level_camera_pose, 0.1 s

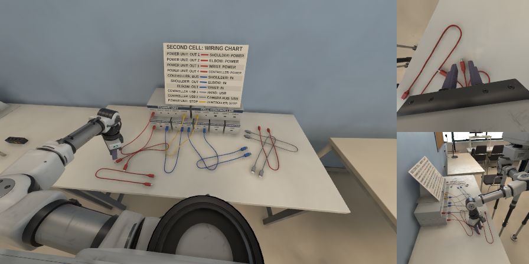R -427 577 353, -27 94 -22, -65 0 76, 26. Base. Head 5 49. Camera 636, 0 75 66, 100 0 0
R393644338473594478435500576026 B500500500 E500500

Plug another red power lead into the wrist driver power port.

R393645338473594478436499577026
